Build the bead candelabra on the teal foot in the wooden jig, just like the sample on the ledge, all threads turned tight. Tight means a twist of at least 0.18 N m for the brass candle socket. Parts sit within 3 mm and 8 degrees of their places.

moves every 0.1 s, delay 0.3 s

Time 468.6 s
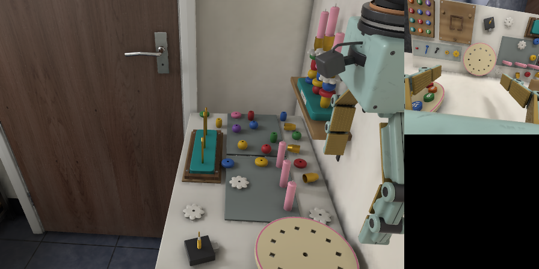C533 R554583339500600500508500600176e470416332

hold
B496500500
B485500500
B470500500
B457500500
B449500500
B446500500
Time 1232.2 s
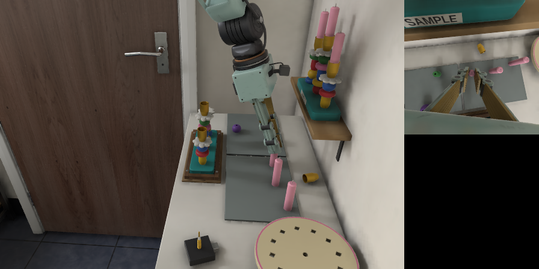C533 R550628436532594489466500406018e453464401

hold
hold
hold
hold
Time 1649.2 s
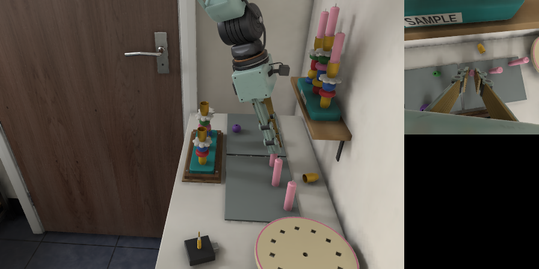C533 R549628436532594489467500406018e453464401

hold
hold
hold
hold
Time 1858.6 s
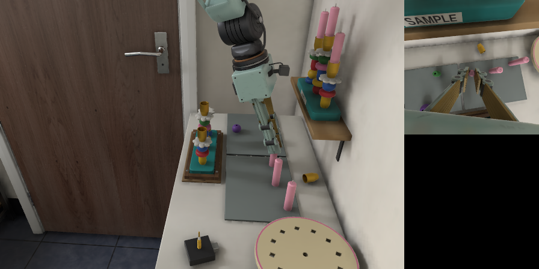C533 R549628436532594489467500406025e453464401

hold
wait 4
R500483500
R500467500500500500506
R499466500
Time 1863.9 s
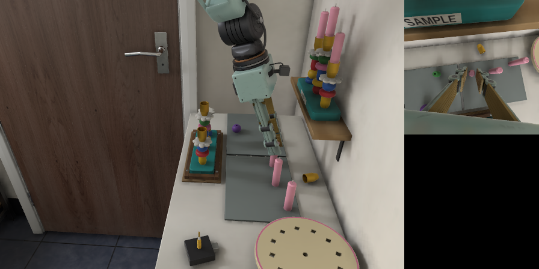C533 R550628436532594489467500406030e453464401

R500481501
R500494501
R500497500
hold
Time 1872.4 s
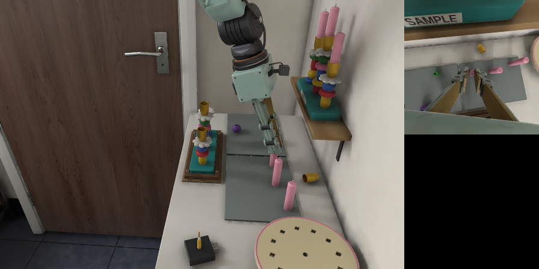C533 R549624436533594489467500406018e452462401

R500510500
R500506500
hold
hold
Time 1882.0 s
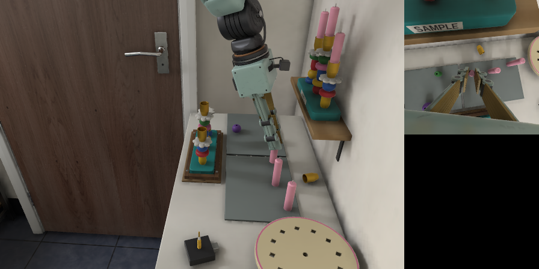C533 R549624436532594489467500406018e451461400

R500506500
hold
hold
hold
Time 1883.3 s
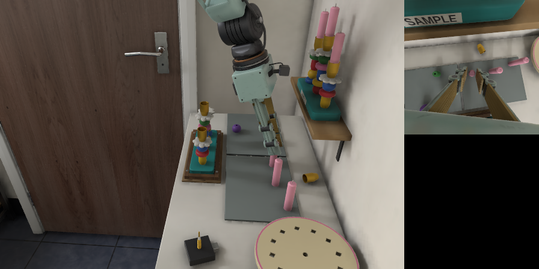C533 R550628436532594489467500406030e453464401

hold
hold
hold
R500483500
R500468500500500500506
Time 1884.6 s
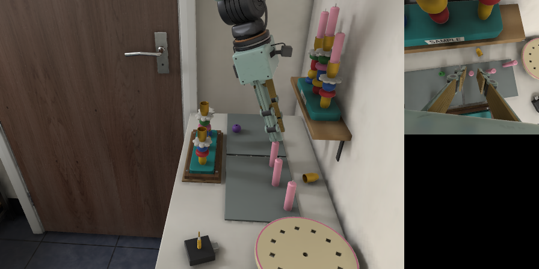C533 R549616436532594489467500406036e449456399

R500516500
R500530500
R500533500
R499522500
R500510500
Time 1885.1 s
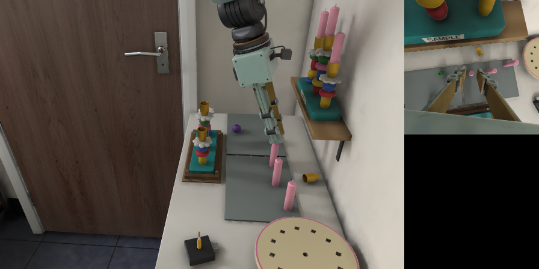C533 R550622436532594488467500406036e451460400

hold
hold
R500499500501500500478
hold
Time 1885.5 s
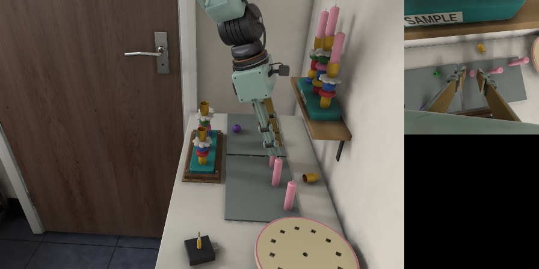C533 R550628436532594488467500406036e453464401

hold
hold
hold
hold
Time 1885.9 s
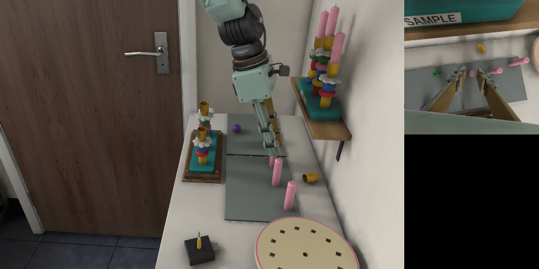C533 R550628436532594489467501406024e453464401

hold
R499500500500500500493
R499500500500500500504
R500500500
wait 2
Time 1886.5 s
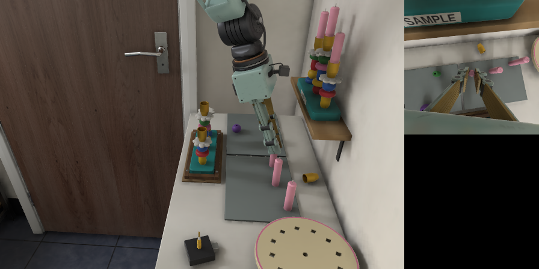C533 R549628436532594489467501406019e453464401

hold
R500491500
R500484500
R499490500
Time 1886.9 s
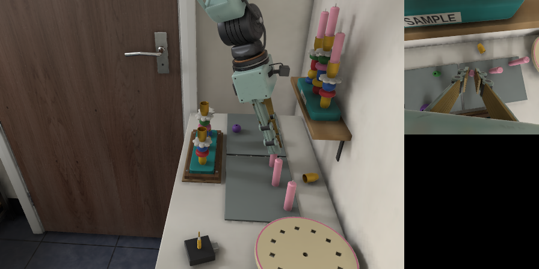C533 R549628436532594489467501406019e453464401

R500504500
R501512500
R500510500
R500506500
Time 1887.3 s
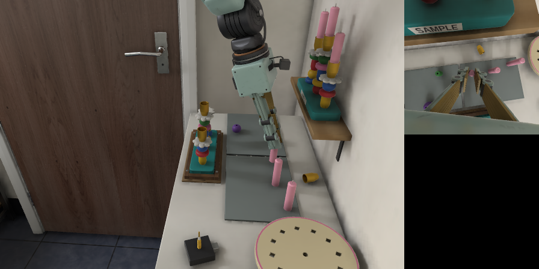C533 R549625436532594489467501406019e452462400

hold
hold
R500500500500500500511
hold
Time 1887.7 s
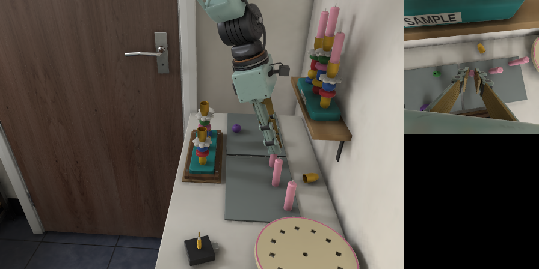C533 R549628436532594489467501406019e453464401

hold
hold
hold
hold
hold
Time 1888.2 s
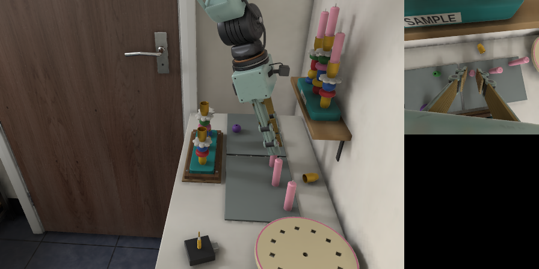C533 R549628436532594489467500406030e453464401

hold
hold
hold
hold
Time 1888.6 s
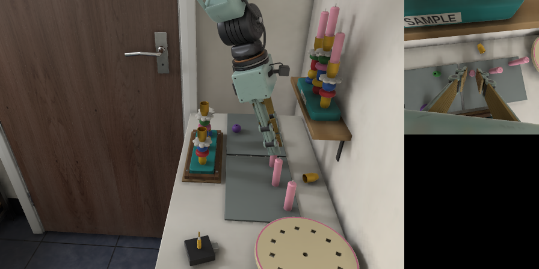C533 R549628436532594489467500406030e453464401

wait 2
R500483500
R500467500500500500506
R499466500
R500480501
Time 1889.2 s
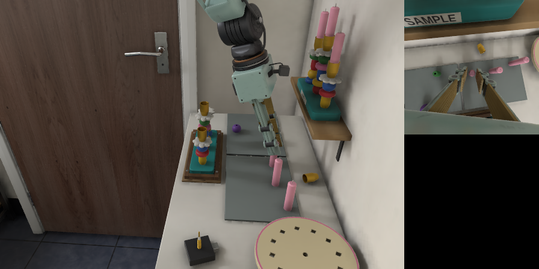C533 R550624436533594489467501406030e452462401

R500493500
hold
hold
hold
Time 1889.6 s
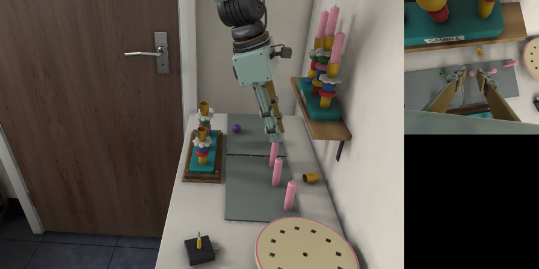C533 R549616436532594489467501406036e449456398

hold
hold
R500516500
R500530500
R501533500
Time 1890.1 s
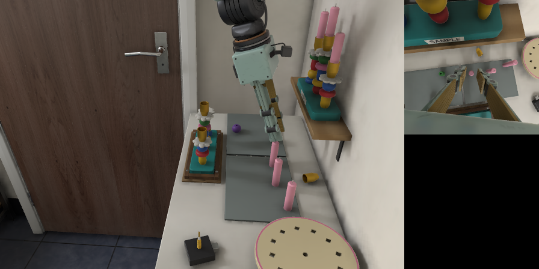C533 R549616436532594489467501406036e449456398

R500522500
R500510500500500500500
hold
hold
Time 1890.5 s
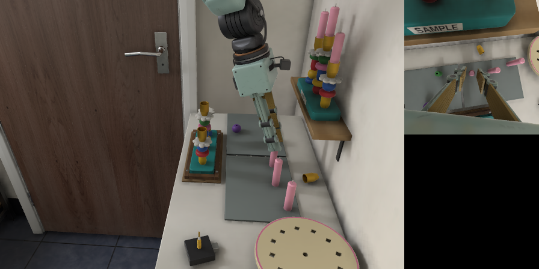C533 R550627436532594489467500406036e452463401

R500499500500500500478
hold
hold
hold
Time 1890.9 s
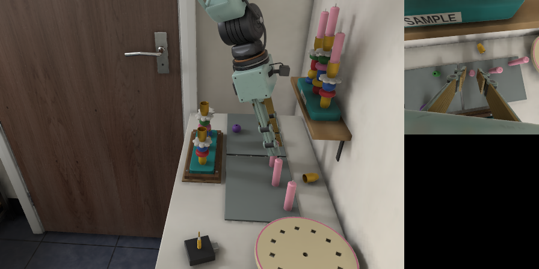C533 R549628436532594489467500406036e453464401

hold
hold
R500500500500500500493
R500500500500500500504
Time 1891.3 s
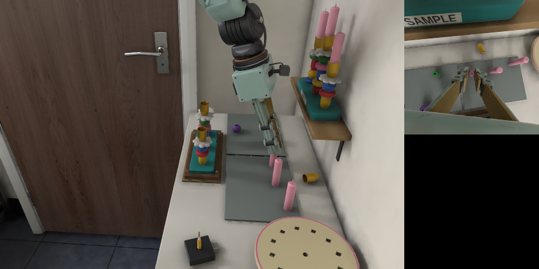C533 R549628436532594489467500406018e453464401

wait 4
R500491500
R500484500
R499490500
R501504501
R501512501
R500510500
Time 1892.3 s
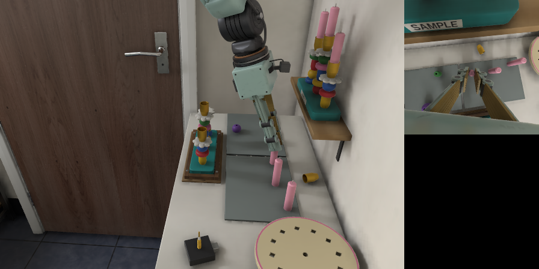C533 R549624436532594489467500406018e451461400

R500506500
hold
hold
hold
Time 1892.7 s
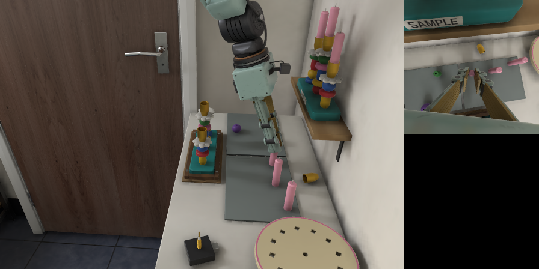C533 R550628436532594488467500406018e453464401

hold
R500500500500500500511
hold
hold
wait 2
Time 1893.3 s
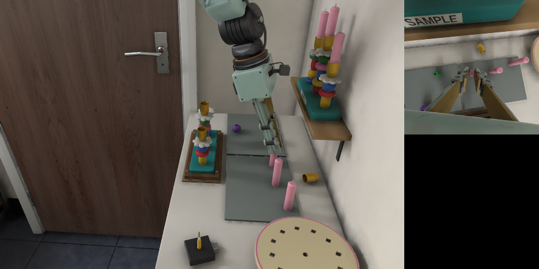C533 R550628436532594489467500406019e453464401

hold
hold
hold
hold
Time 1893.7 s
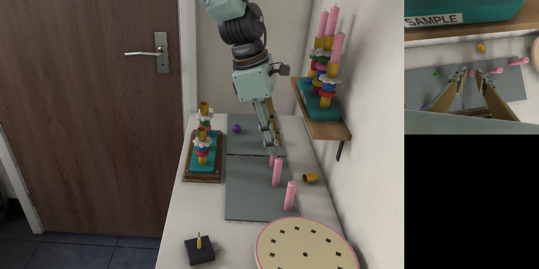C533 R550628436532594489467500406030e453464401

hold
R500483500
R500468500500500500506
R499467500
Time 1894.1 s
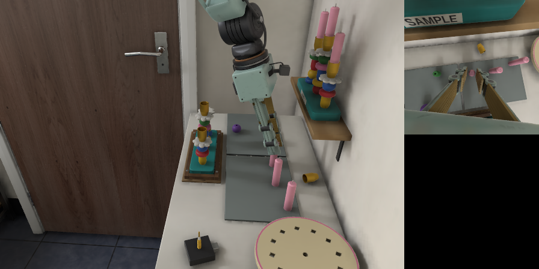C533 R550628436532594489467500406030e453464401

R500481500
R500493499
hold
hold
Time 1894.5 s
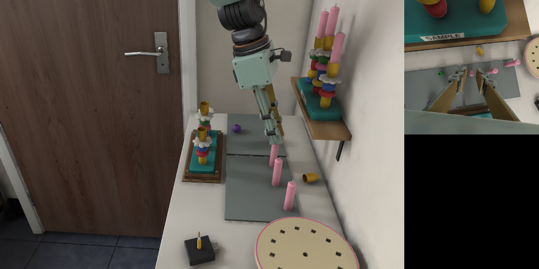C533 R549617436532594489467500406036e449457399

hold
hold
hold
R500516501
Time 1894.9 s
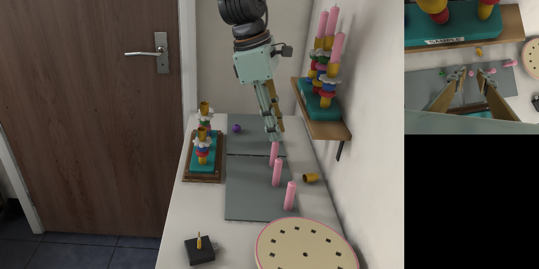C533 R549616436532594489467500406036e449457399

R500530501
R501533500
R500522499
R500510500
hold
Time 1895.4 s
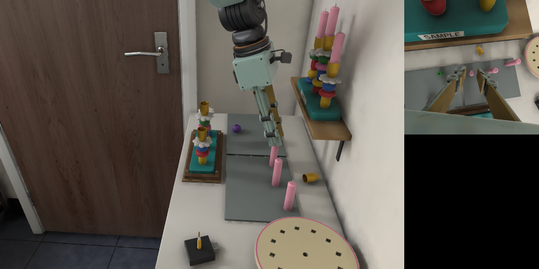C533 R550625436531594488467499406036e452463401

hold
R499499500500500500478
hold
R500500500
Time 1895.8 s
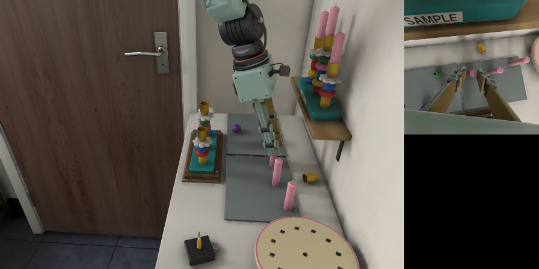C533 R550628436532594488467500406036e453464401

hold
hold
hold
R500500500500500500493
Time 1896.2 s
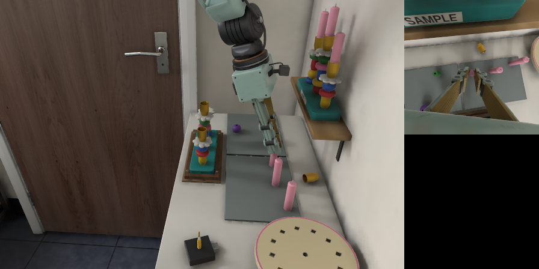C533 R549628436532594488467500406018e453464401

R500500500500500500504
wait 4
R500491500
R500484500
R499490500
R500504500500500500500
R501512500
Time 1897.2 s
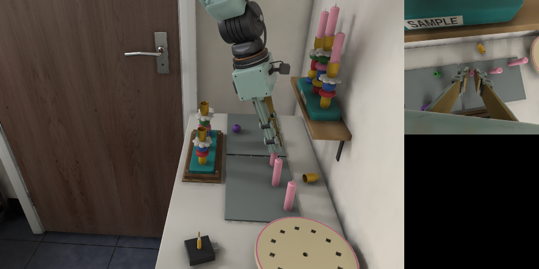C533 R549624436532594489467500406018e452462401

R500510500
R500506500
hold
R499500500
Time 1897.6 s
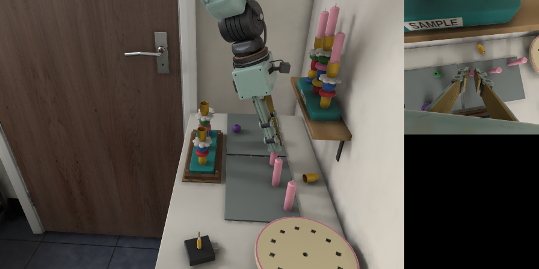C533 R549627436532594488467500406018e453464401

hold
hold
hold
R500500500500500500511
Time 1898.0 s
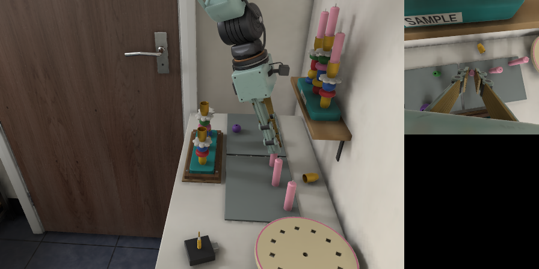C533 R549628436532594489467500406018e453464401

hold
hold
hold
hold
hold
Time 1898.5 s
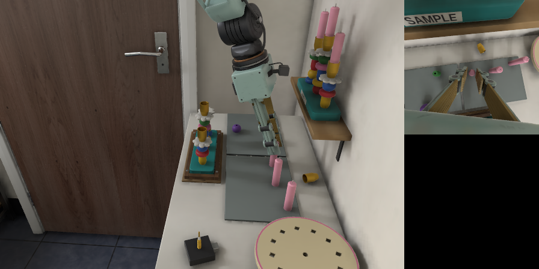C533 R549628436532594489467500406030e453464401

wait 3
R500483500
R500467500500500500506
R500466500
R501481500
